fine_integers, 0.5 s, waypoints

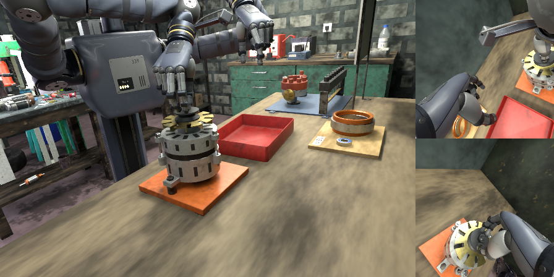R 512 -40 206, 0 0 -100, 58 -82 0, 27, tips 16 26 124, 24 68 126, 6 68 125, -10 40 65, -22 39 60. L 511 179 274, 0 0 -100, -97 25 0, 45, tips 15 -6 125, 15 -87 125, 6 -44 74, -10 -40 66, -21 -39 60. Camera 1002 -344 345, -75 55 -37, 62 78 -9
51243,-4027,20591,-29911,-9508,-79,2695,1551,2584,12419,2417,6787,12562,593,6772,12525,-953,3999,6547,-2159,3919,5954,51126,17868,27384,19182,-24814,6,4452,1499,-603,12455,1512,-8747,12517,626,-4362,7377,-981,-4000,6645,-2134,-3904,5966

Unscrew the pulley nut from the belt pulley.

51238,-3872,20563,-29741,-10033,-67,1850,1451,2985,12419,2416,6187,12562,593,6272,12525,-962,4045,6516,-2144,3920,5966,51139,17923,27370,19197,-24821,-14,4453,1499,-632,12456,1517,-8752,12515,627,-4364,7388,-985,-4065,6618,-2075,-3883,5970
